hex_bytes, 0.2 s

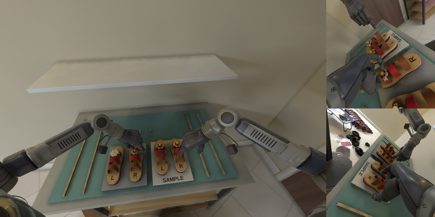R 119 530 277, 0 100 0, -99 0 -12, 43, tips 15 7 125, 15 87 125, 7 43 74, -10 40 66, -22 39 59. L -137 582 322, 0 100 0, -100 0 -9, 0, tips 8 -36 106, 28 -58 108, 6 -44 69, -10 -41 62, -22 -41 56. Base. Camera 668, 0 68 73, 100 0 0

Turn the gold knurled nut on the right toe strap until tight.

8008008008008008008E2800800800800800800800800800800800800800800800800800800800800800F3883781B8037CD7D6805800800800800800800800800800800800800
